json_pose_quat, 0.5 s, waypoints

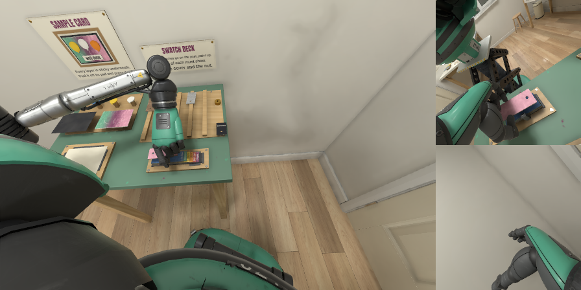R 502 -129 1256, 63 78 -4, 78 -62 11, 96, tips 15 -12 123, 21 106 124, 4 106 125, -13 107 122, -28 104 102. L 308 279 856, -2 4 -100, 90 43 0, 19, tips 17 -23 106, 17 -70 108, 6 -45 64, -10 -42 57, -22 -41 52. Base. Head 23 47. Camera 144 31 1245, 50 26 -82, 38 -92 -6
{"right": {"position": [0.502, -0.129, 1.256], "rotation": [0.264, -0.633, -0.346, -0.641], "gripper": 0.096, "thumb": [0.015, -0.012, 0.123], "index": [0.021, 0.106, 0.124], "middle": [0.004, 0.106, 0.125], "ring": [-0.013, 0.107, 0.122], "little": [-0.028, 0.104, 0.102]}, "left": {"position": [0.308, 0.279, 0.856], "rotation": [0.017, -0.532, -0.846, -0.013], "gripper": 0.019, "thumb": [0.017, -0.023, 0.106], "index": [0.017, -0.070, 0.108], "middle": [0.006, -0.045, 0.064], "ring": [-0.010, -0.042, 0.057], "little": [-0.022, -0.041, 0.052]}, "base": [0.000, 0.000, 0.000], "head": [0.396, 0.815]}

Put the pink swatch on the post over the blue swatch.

{"left": {"position": [0.308, 0.280, 0.847], "gripper": 0.004, "thumb": [0.017, -0.026, 0.105], "index": [0.017, -0.065, 0.106], "middle": [0.006, -0.045, 0.065], "ring": [-0.011, -0.042, 0.057]}}
